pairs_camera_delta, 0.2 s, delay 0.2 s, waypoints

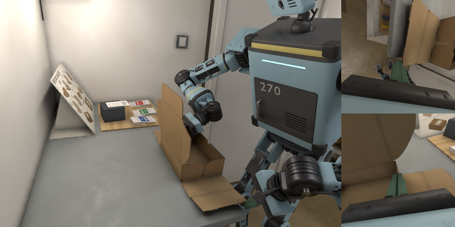R 8 89 953, -87 47 -11, -32 -39 87, 2. L 231 270 656, -35 61 71, -17 -79 59, 0. Base. Camera 1301, 5 -92 -38

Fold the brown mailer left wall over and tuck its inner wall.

R: position x=+1 y=+8 z=+4 rotation rx=+0.5 ry=-0.4 rz=+0.2 grip=-2 | L: position x=-19 y=-95 z=+3 rotation rx=-3.1 ry=+2.4 rz=-7.1 grip=+37 | base forward=-1 left=+0 turn_left=+0.0
